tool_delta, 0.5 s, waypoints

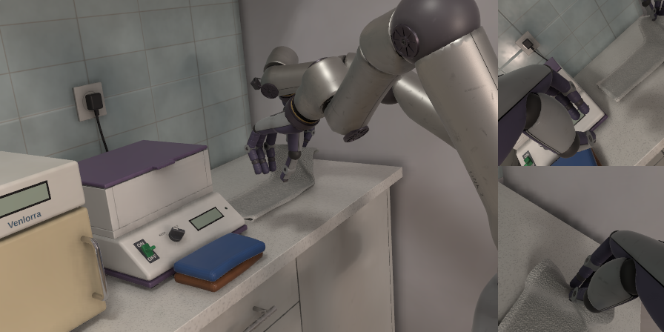R 85 378 1497, -17 98 -3, 60 13 79, 0, tips 17 42 137, 23 58 139, 6 57 138, -12 53 134. L 23 319 1069, -16 97 20, 61 26 -75, 26, tips 17 -30 136, 24 -73 138, 5 -73 137, -14 -74 133. Camera 1368, -3 27 96, 99 10 0

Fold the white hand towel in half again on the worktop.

R503393491520508503500t504531486i498481491m500490494r500500500 L500500500500500500501t500500500i501500499m500500500r500500500
